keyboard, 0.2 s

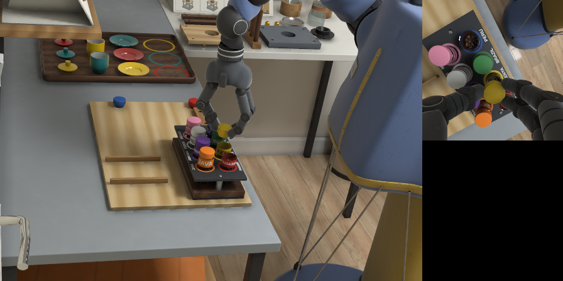R 140 807 1503, 7 100 -2, 94 -7 -32, 24, tips 0 -24 176, 15 23 177, -15 23 178. Base. Camera 960, 7 49 87, 99 -13 0

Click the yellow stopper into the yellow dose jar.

> d4 f3 s4 x15
